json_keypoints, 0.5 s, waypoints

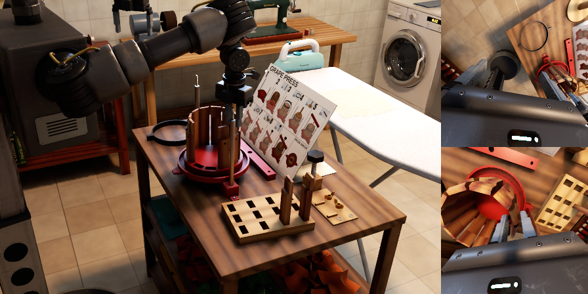R 570 -138 1024, 1 0 -100, 33 -94 1, 26. L 451 310 1219, 0 0 -100, 65 -76 0, 110. Base. Camera -183 -1204 1681, 48 72 -50, 84 -55 1
{"right": {"points": [569.0, -137.7, 1144.4, 562.5, -116.4, 1024.2, 578.0, -160.0, 1024.5]}, "left": {"points": [451.3, 310.3, 1338.9, 493.0, 260.5, 1218.8, 409.1, 359.8, 1218.9]}, "base": [0.0, 0.0, 0.000]}

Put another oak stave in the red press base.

{"right": {"points": [565.4, -245.9, 1158.1, 576.5, -226.3, 1038.0, 555.1, -267.4, 1038.2]}, "left": {"points": [450.8, 309.8, 1339.1, 492.5, 260.1, 1219.1, 408.6, 359.4, 1219.2]}}
